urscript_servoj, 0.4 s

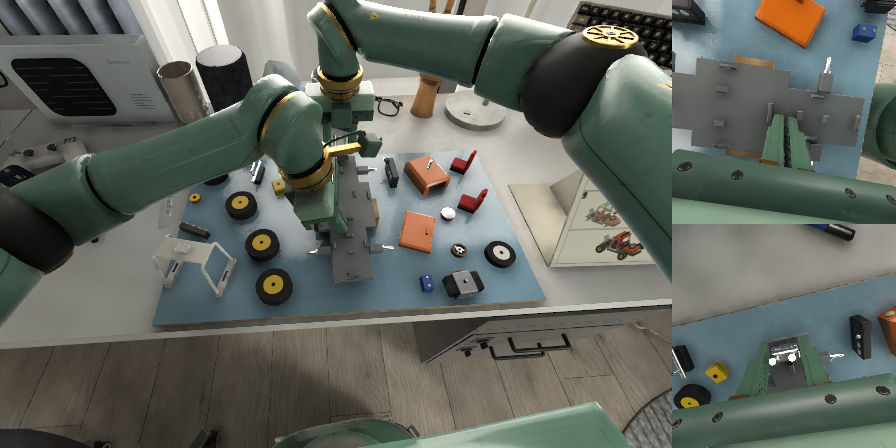R joints 104 13 -94 60 -122 104 21, 646 -90 75, 0 -1 -100, -10 -99 1, 33. L joints 86 12 -76 97 -134 101 -50, 475 -61 63, -6 -31 -95, -98 18 0, 4. Torso joints 181. Base. Head -9 56. Camera 210 -12 460, 55 -9 -83, -16 -99 0
servoj([1.8231, 0.2186, -1.6379, 1.0465, -2.1289, 1.8082, 0.3646]) # right
rq_move(179) # right
servoj([1.4979, 0.2142, -1.3342, 1.6975, -2.3354, 1.7550, -0.8807]) # left
rq_move(246) # left
set_torso([0.181])
set_base([0.000, 0.000, 0.0000])
set_head([-0.1628, 0.9773])

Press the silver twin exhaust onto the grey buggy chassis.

servoj([1.8139, 0.2157, -1.6393, 1.0393, -2.1301, 1.7975, 0.3620]) # right
rq_move(202) # right
servoj([1.4976, 0.2120, -1.3357, 1.6891, -2.3338, 1.7531, -0.8850]) # left
rq_move(239) # left
set_base([0.000, 0.000, 0.0005])
